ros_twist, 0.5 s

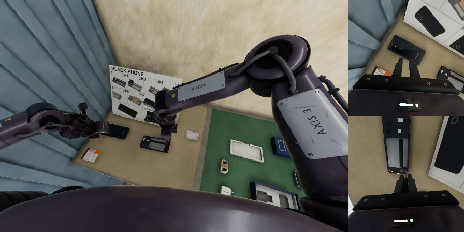R 417 65 916, 0 0 -100, 100 -2 0, 10. L 402 382 971, 44 12 -89, 26 -97 0, 17. Base. Head 5 54. Camera 128 10 1510, 58 5 -81, 9 -100 0

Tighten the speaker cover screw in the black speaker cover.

right_twist: {linear: {x: 0.022, y: -0.002, z: -0.001}, angular: {x: 0.00, y: 0.00, z: 1.63}}
right_gripper: {position: 0.000}
left_twist: {linear: {x: 0.000, y: 0.000, z: 0.000}, angular: {x: 0.00, y: 0.00, z: 0.00}}
left_gripper: {position: 0.017}
cmd_vel: {linear: {x: 0.000, y: 0.000}, angular: {z: 0.000}}
head: {pan: 0.00, tilt: 0.00}
